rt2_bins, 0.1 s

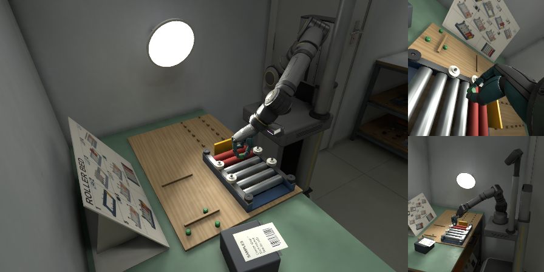R 435 252 114, 0 0 -100, 89 -45 0, 4, tips 13 26 104, 14 49 105, 6 37 53. Base. Camera 851 795 647, -38 -74 -55, -88 48 -4

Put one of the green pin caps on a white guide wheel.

0 111 133 129 128 128 126 255 128 128 128 128 128 128 128 128 128 128 128 128
